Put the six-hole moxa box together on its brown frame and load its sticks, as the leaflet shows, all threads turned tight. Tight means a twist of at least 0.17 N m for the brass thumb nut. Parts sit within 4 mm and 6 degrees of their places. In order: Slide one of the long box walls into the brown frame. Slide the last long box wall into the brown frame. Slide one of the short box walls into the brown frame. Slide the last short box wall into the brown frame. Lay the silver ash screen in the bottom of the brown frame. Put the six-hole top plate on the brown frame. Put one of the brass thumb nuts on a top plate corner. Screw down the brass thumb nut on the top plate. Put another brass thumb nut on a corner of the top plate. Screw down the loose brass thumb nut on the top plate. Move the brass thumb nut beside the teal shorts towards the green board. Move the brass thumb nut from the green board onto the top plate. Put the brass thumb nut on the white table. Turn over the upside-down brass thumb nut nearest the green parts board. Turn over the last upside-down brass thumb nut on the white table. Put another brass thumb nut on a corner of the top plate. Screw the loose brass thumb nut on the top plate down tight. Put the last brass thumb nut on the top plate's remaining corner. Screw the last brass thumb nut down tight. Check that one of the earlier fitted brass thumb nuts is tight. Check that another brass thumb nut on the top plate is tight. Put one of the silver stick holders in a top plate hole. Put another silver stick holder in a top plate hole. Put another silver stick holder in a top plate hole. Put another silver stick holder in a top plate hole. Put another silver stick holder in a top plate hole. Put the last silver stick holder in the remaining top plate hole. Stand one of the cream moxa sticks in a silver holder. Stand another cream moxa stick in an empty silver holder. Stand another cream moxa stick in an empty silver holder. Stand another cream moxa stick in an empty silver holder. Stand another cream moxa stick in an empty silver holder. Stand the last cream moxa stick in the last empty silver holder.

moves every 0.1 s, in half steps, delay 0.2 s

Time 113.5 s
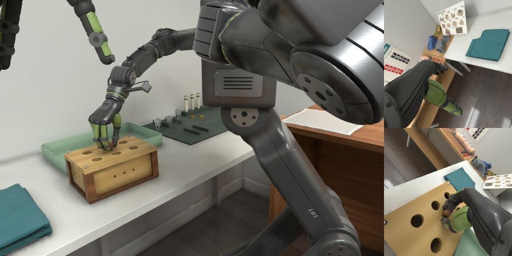C518 R432577448497600495456494410022t514527624i524564625m505563625r490543557l478542551e471507539 L457505332500600500599500511096t515512623i521394624m504394625r487393622l472396602e532507310

Rr500500502l501498503e507528505
Rl501499503e515560508
Rr500500502e519570506
R503498501r500500502e521572501
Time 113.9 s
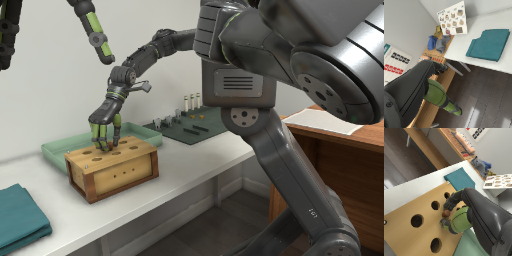C518 R432577448497600495456494410029t515525624i524569625m506569625r490541562l478539556e472509540 L457506332500600500599500511096t515512623i521394624m504394625r487393622l472396602e532507310

Rr500500502l500500502e522574496
Rr500500502e524576490
Re524572486
Rr500499501e523570480
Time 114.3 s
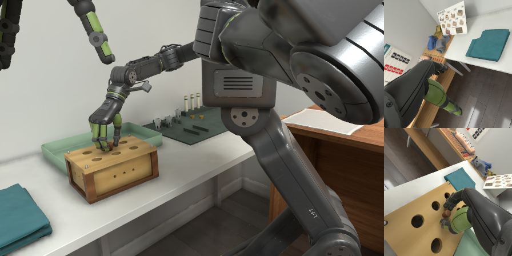C518 R432577448497600495456494410029t515525624i524569625m506569625r490541564l479539559e477525540 L457505332500600500599500511096t515512623i521394624m504394625r487393622l472396602e532507310

R502498499e523568473
Re524568468
Re526566463
Re525562456
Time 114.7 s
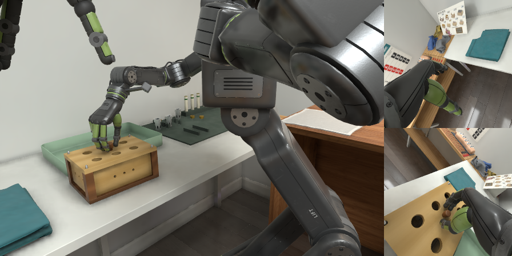C518 R432577448497600495456494410029t515525624i524569625m506569625r490540566l479539560e482541537 L457505332500600500599500511096t515512623i521394624m504394625r487393622l472396602e532507310

R502498499e526560449
Re526558445
R503494501t500497500i500503500m500503500e522548445
R504472503e505520464
